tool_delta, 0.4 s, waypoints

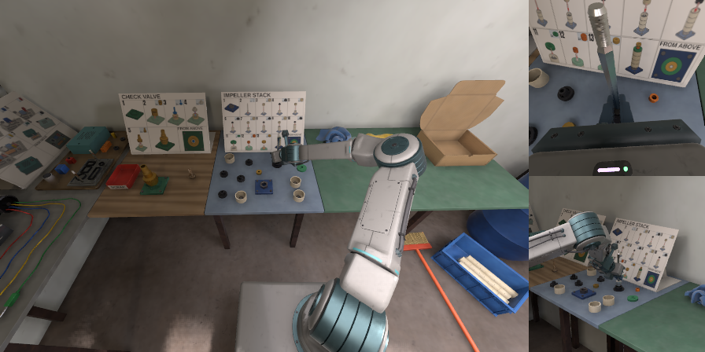R 64 664 743, -24 67 70, 95 0 32, 8. Camera 1525, 0 74 67, 100 0 0

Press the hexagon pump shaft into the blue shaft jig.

R485484453495500504492
